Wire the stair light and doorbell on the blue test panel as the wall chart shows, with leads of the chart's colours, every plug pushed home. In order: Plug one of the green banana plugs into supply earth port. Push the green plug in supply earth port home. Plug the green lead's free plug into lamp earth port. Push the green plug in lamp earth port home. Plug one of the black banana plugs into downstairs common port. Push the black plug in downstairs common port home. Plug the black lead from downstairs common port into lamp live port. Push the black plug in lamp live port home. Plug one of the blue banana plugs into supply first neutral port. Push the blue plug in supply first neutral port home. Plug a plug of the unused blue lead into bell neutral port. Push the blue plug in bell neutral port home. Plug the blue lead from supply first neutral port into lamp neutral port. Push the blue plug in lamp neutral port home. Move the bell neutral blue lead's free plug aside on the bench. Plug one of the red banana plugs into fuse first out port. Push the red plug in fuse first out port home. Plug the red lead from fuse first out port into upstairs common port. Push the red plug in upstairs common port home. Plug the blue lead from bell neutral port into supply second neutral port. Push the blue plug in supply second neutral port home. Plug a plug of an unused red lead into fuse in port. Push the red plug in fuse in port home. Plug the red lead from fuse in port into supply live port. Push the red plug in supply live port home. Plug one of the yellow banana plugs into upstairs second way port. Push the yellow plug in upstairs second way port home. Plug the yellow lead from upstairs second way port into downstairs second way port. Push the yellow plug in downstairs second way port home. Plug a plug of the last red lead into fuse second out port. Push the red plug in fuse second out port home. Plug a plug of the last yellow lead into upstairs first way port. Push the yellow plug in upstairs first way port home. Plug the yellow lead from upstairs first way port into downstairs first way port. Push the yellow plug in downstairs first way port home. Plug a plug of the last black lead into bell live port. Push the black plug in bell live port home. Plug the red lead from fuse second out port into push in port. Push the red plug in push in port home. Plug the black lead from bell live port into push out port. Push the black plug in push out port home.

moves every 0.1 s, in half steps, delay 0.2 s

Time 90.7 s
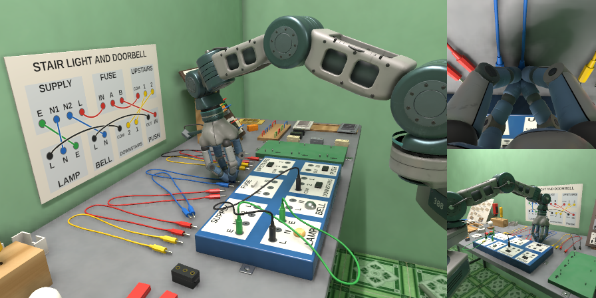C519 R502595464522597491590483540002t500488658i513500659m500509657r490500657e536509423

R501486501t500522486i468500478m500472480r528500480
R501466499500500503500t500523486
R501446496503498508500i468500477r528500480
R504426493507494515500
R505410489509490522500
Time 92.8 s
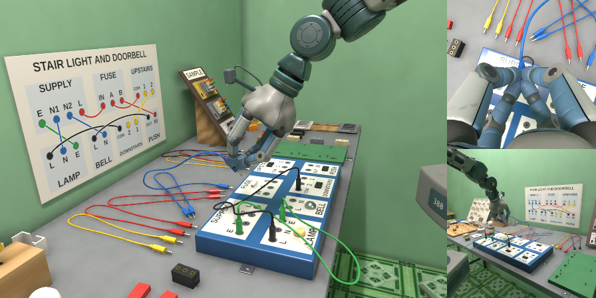C519 R507564400440580504561542567001t500488658i513500659m500508657r491500657e594470366

R508564457501490525500
R507562479499494521500
R505550491500496514500
R503538497
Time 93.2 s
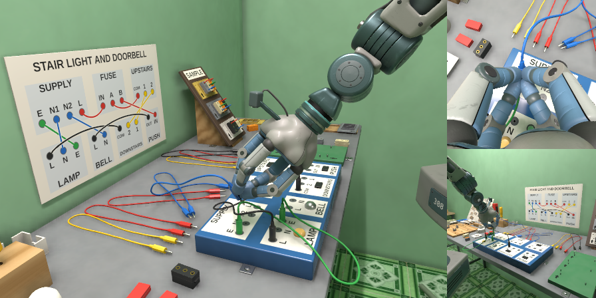C519 R508575390427568500548552571001t500488658i513500659m500508657r491500657e593474370

R500526497
hold
hold
hold
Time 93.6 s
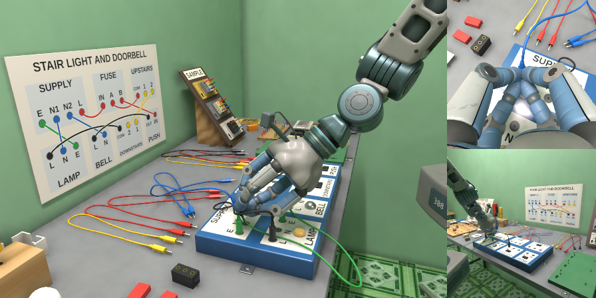C519 R509579391424565500546553571001t500488658i513500659m500508657r491500657e590477374

R497506492499498499500
hold
hold
hold
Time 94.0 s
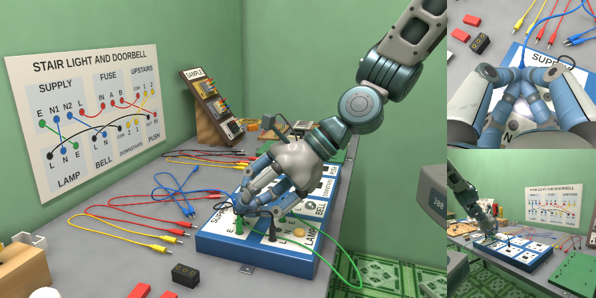C519 R509579391424565500546554571001t500488658i513500659m500508657r491500657e590477375

hold
hold
hold
hold
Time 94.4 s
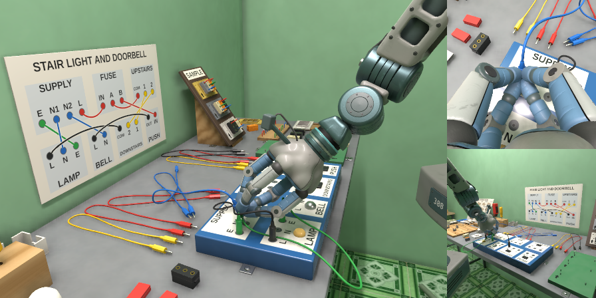C519 R509580391424565500546554571001t500488658i513500659m500508657r491500657e590477375

hold
hold
hold
hold
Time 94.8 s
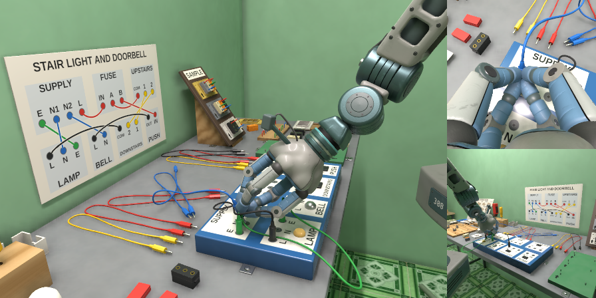C519 R509580391424565500546554571001t500488658i513500659m500508657r491500657e590477375

R495514509t500521487i469500479m500474482r526500482
R493520524t500520488i472500481m500476484r524500484
R495520523t500518490i474500483m500478486r522500486
R500516514i475500484m500480487r521500487
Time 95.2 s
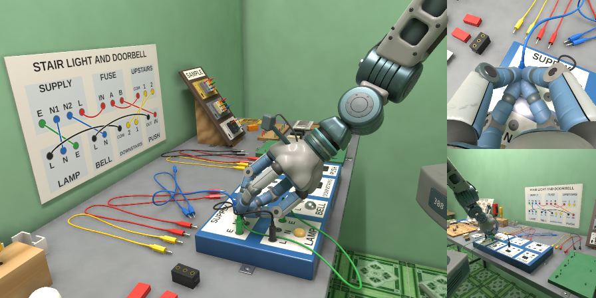C519 R508581393424565499545554571001t500488658i513500659m500508657r491500657e589478377

R500508503t500517490i476500485r520500487
R501510501t500517491i477500486m500481488r519500488
R501512501t500516491
R501512501i477500486m500482488
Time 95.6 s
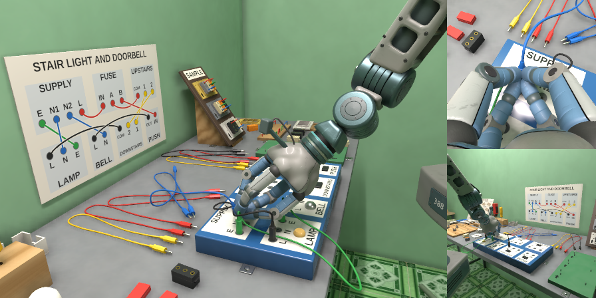C519 R509582394424565499545554571001t500488658i513500659m500508657r490500657e588479379

R507510501
R511504500m500482489r518500489
R516502498t500515492i478500487
R514498500t500513493i480500489m500485491r516500491
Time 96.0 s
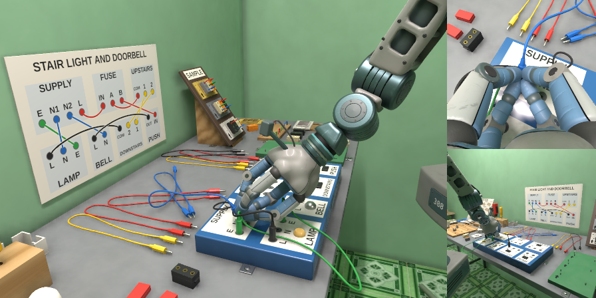C519 R510584394424565499545554571001t500488658i513500659m500509657r490500657e588480380

R514500500t500515492i479500487m500484490r517500490
R511502500i478500487m500483489r518500489
R508502500
hold
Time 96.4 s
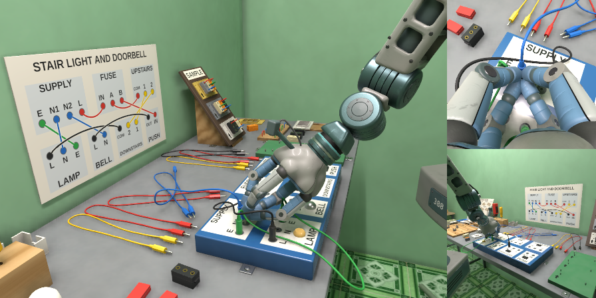C519 R513583394424565499546554571001t500488658i514500659m500509657r490500657e590479380

hold
hold
hold
Rt500514493i479500488m500485491r516500491
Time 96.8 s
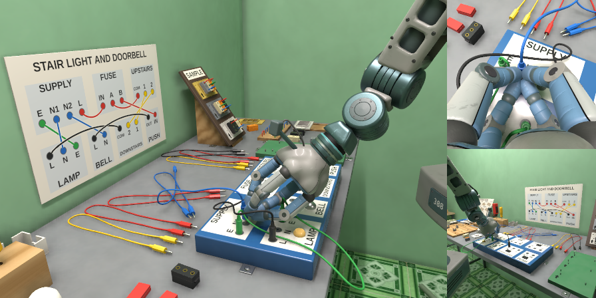C519 R513583394424566499546554571001t500488658i514500659m500509657r490500657e590479380

Rt500510495i485500492m500490494r511500494
Rt500509496i488500494m500493496r508500496
hold
R500502500t500513493i480500489m500485491r516500491
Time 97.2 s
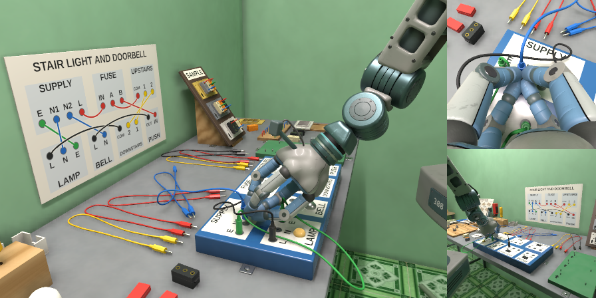C519 R513583394425566499546554571002t500488659i514500659m500509657r490500657e590479380

R500504500t500519489i472500483m500476485r524500485
R501506501t500523486i467500478m500472481r529500480
R501508501t500526483i462500472m500468476r533500475
R501510501t500529480i458500467m500464471r537500470
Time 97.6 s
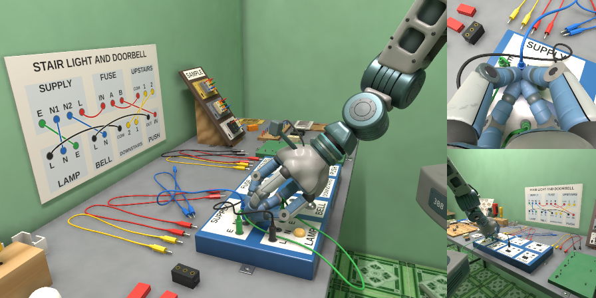C519 R513584394424565499545554571001t500488659i514500659m500508657r491500657e590479380

R501512501t500532476i454500461m500461465r541500464
R501512501t500528480i458500467m500465471r536500470
Rt500514490i476500483m500483487r519500486
Rt500499498i497500496m500503499r498500498
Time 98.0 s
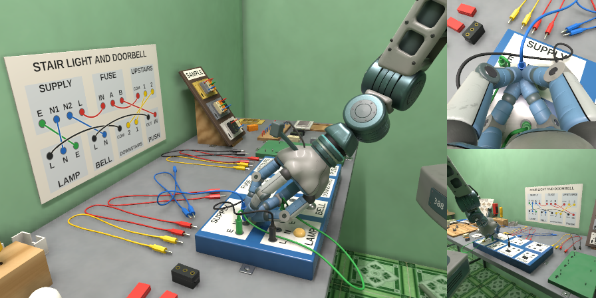C519 R513584394424565499545554571000t500489658i514500659m500507656r491500657e590480381

Rt500493500i503500498m500510501r492500501
Rt500493501i504500499r493500501
Rt500494501i505500500
Rt500498500i503500500
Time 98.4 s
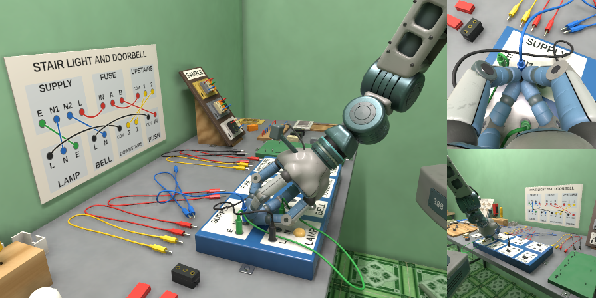C519 R513585394425566499546554571012t500484657i515500657m500515657r485500657e589480381

Rt500499500i502500500m500502500r498500500
R497500497500504492500t500498500i503500500m500504500r496500500
R494498497499508477500t500499500i501500500m500502500r498500500
R493496499499512469500t500496500i504500500m500504500r496500500
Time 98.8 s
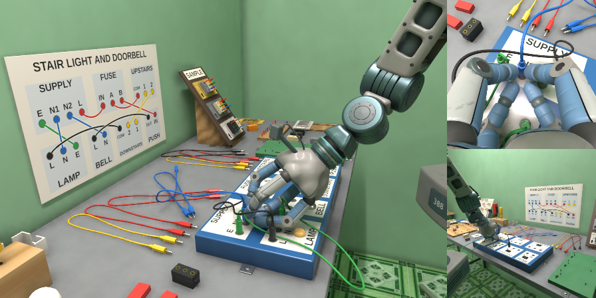C519 R513585394426567500547553571018t500481657i519500657m500518657r482500657e589479380

R492494500499514466500t500498500i502500500m500502500r498500500
R489494500499514466500t500497500i505500500m500504500r496500500
R486494500496514466500t500497500
R486494500496514466500i502500500r498500500
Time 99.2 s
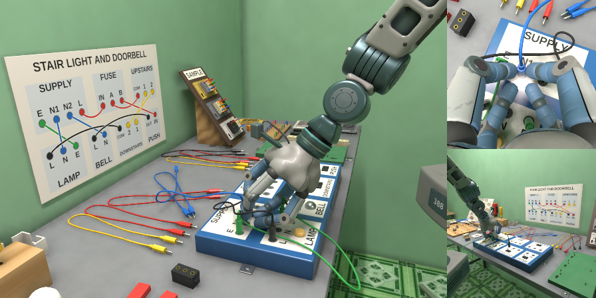C519 R512585394446584505566538564024t500478657i523500657m500522657r478500657e586474370

R484494502496514466500
R484494502496514466500t500498501i499500500
R483496503495514468500
R483498503492514468500t500496502
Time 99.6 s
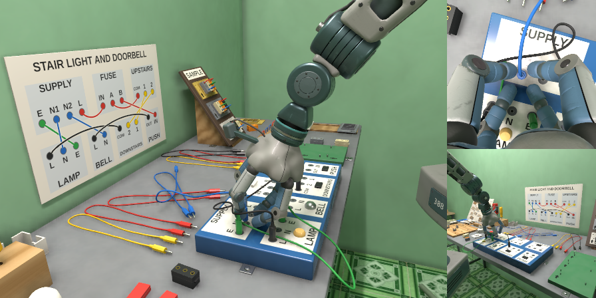C519 R510584394466594506578525557025t500479656i524500657m500523657r477500657e580474367

R485498505492514468500t500497502r501500500
R486500503491514466500t500502500i494500498m500494498r506500498
R489502500491514466500t500515493i477500488m500477488r524500488
R494502500492510476500t500506497i491500496m500491496r509500496
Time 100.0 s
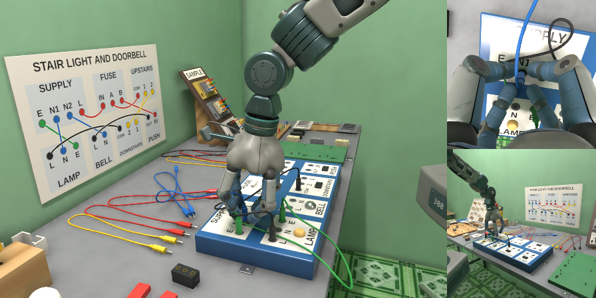C519 R508583394489599503588508548025t500478657i522500657m500523657r478500657e569477369

R499502499497504489500t500514493i479500488m500479488r522500488
Rt500513493i479500487m500480488r521500487
Rt500511494i481500489m500482490r519500489
Rt500520487i469500477m500470478r531500476
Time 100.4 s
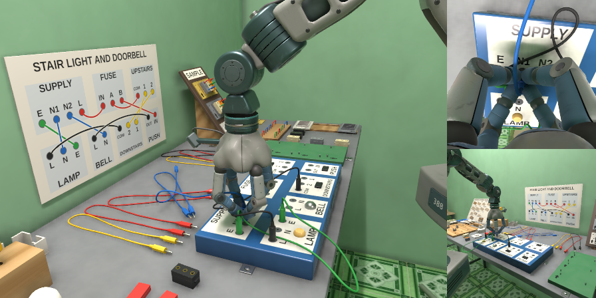C519 R508583394500600500590499543006t500487653i513500653m500512652r488500653e564479371

Rt500525481i462500467m500463468r538500466
R500504500t500526481i462500466m500463467r539500465
R500508500i462500466m500463467
R500514500
